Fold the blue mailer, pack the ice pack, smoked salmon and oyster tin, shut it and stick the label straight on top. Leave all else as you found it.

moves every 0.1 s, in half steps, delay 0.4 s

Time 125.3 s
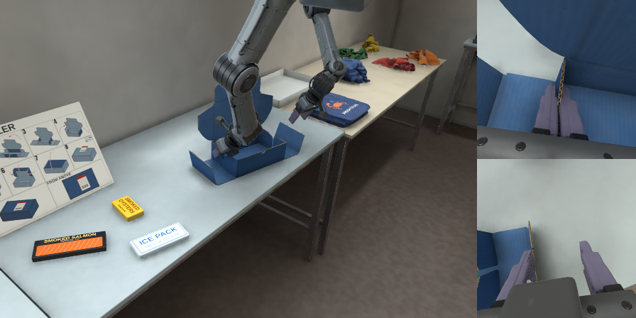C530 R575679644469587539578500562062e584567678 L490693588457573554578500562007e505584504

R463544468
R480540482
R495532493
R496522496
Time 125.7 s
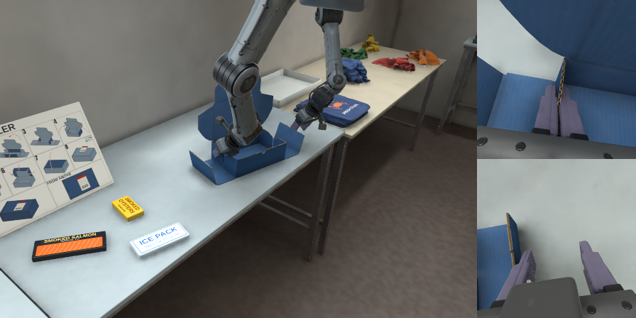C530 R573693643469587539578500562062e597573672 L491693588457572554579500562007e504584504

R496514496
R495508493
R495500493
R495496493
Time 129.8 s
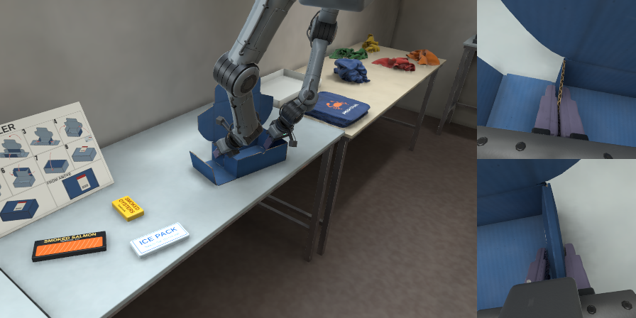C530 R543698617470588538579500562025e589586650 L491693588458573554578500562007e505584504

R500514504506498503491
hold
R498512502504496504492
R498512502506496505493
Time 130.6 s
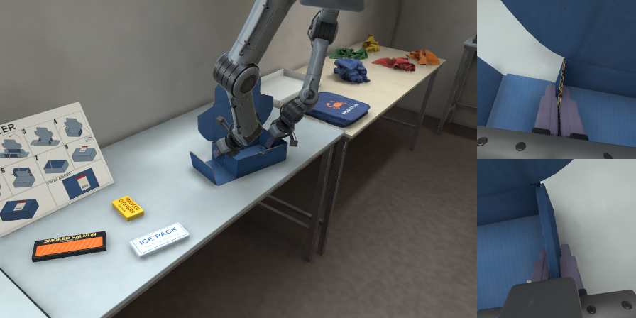C530 R544698618471588537579500561014e589586651 L491693588458573554578500562007e505584504

hold
hold
hold
hold
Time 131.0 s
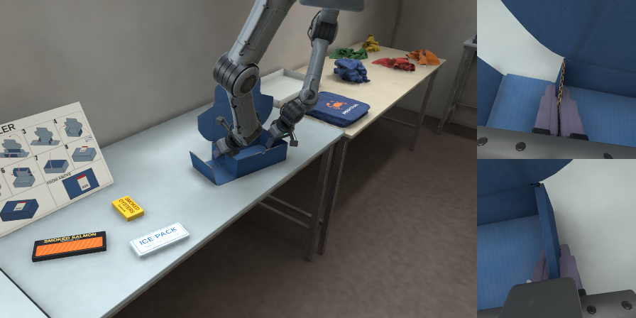C530 R545698618471588538579500561013e589586651 L491693588457573554578500562007e505584503

hold
hold
R498516502507498507505
R500522504511498509500
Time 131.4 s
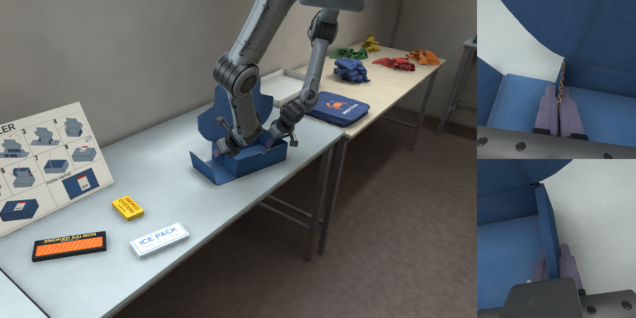C530 R545698618471588538579500561012e589586651 L491693588457573554578500562007e505584504

R501526506513498509500
R503530508515498511500
R503530508
R503528506511496509505
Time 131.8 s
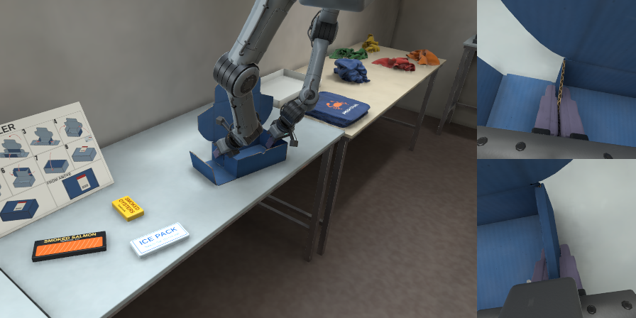C530 R545698618471588538579500561012e589586651 L491693588457573554578500562007e505584503

hold
hold
L502500496500500500500
hold
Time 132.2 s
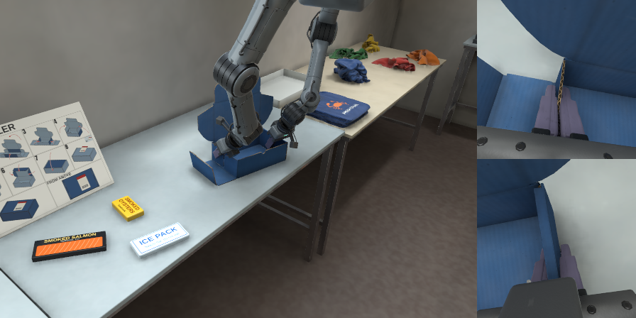C530 R544699618469586540579500561014e589587649 L491693588457573554578500562007e505584504

hold
hold
L502500496500500500500
hold
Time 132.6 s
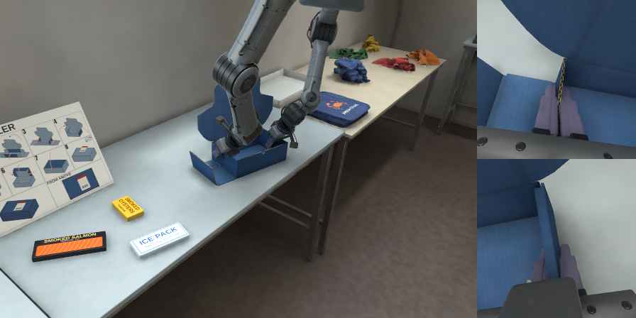C530 R544699618468586540579501561013e589587649 L491693588458573553578500562007e504584503

hold
hold
hold
L500500496500500500540
L500500496500500500540
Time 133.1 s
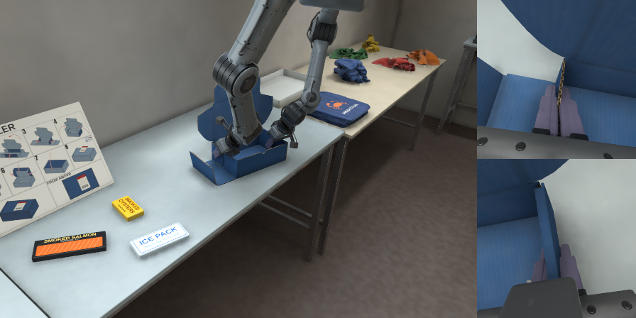C530 R544699618468586540579501561013e588587649 L491693588458573553578500562007e504584503

L500500496500500500540
L500500496500500500540
L500502496500500500527
hold
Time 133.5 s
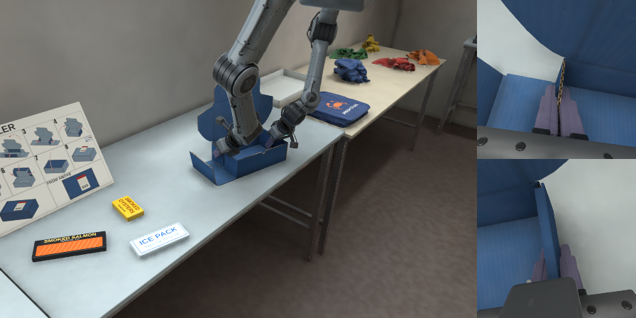C530 R544699618468586540579501562013e588587649 L491693588458573553578500562007e504584503

hold
hold
L507486487506500505512
R503524506 L521464470
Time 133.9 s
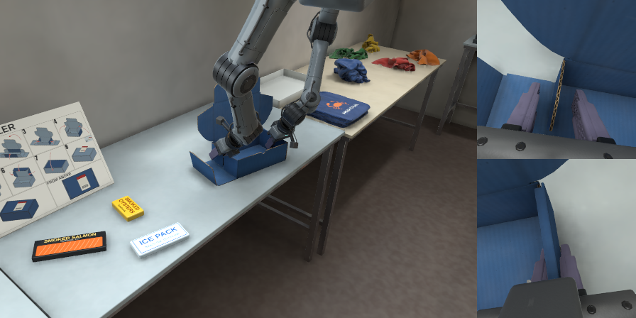C530 R544699618468586539579501562013e588587649 L491693588458573553578500562047e504584503

R503524506511500507500 L527448452498500500500
R503522506 L511438447489500493500
R503520506510500505500 L486448452479502484500
L457466470470502477500
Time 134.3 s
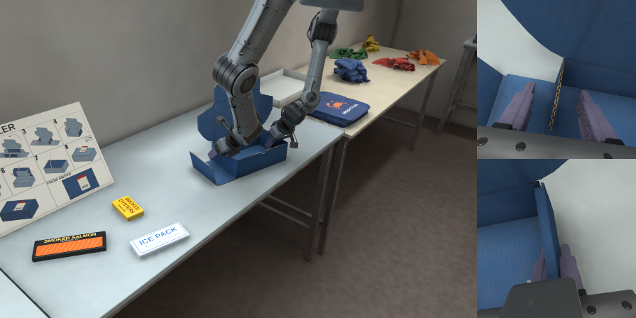C530 R544699618468586539579501562013e589587649 L492692587457572555578500562063e504584502

R503518506 L432480475468502477500
L417488462476500480500
R502516504 L413494445483500486500
R502514504508500505500 L414498438491500493500
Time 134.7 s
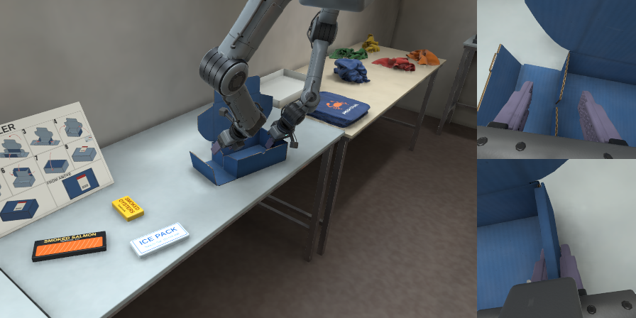C530 R544699618469587539579501562014e589587650 L494680577462578549579500562062e495576488

L416506438
R502512504 L423524440
R502510504 L444542456
R502510504506502505500 L485564487
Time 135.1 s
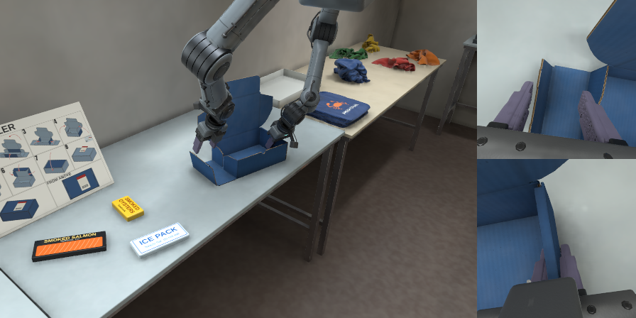C530 R544699618469587539579500562013e589587650 L477677569474591533579500561062e486568482

R502508504 L523574514
R500506504 L545566534
R500506502 L545552532
L528542521
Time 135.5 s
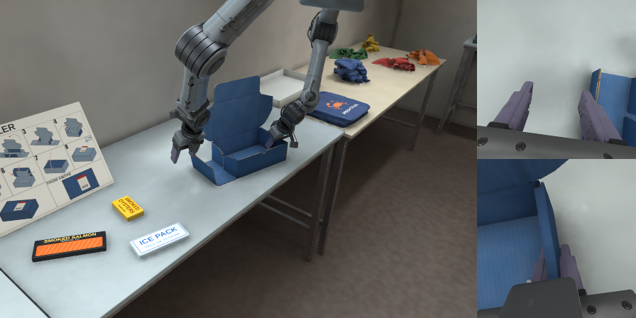C530 R544699618469587539579500562013e589586650 L461682557475591532579500562062e484564479

L512536505
L504526502
L506516503
R500506502506500505500 L506508503
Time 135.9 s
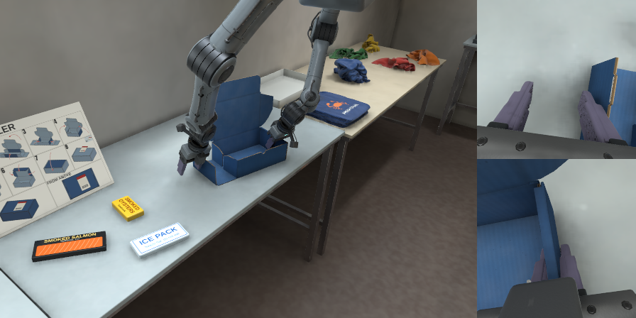C530 R545699618469587539579500561013e589587650 L468696562475591532579500561062e490573490

L508504503
L508500503
L510492505
L511478507502502496500
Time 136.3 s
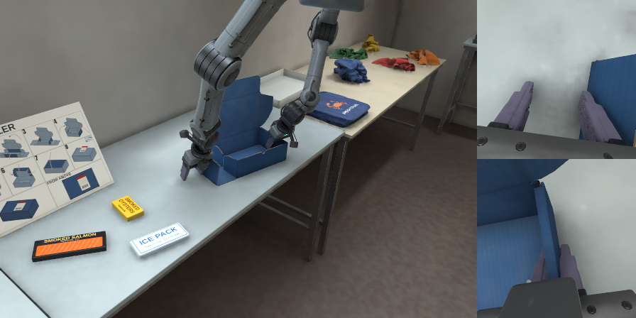C530 R545699618470587539579500561013e589586650 L469701563475591532579500562062e493576495

L515468509505502490500
L521464514512500483500
L523468514516500479500
L519482510
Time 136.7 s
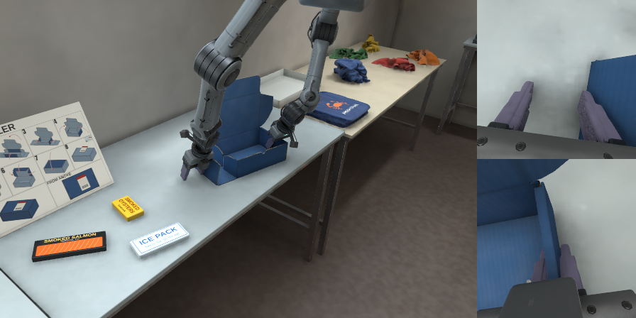C530 R545699618470587539579500561013e589586650 L469701563474591532579501562062e493576495

hold
L512500505
hold
L517494510505502492500
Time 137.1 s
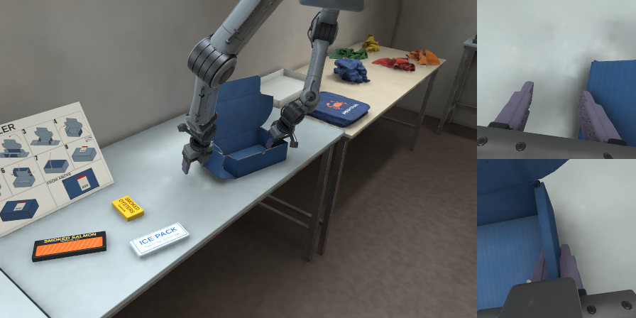C530 R545699618470587539579500561013e589586650 L471694565483591538578489561061e490573488

L530478523514502481500
R498506502 L545464534518502476500
L554460541516502477500
L556464542512500483500
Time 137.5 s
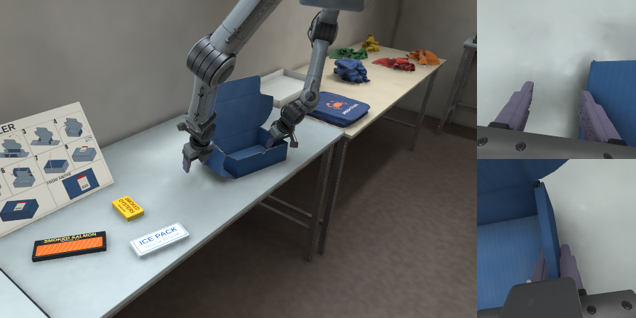C530 R545699618470587539579500561013e589586650 L471693565484591539578487561061e489572488

L551472539507500493500
L549482537
L553494539
L555504539
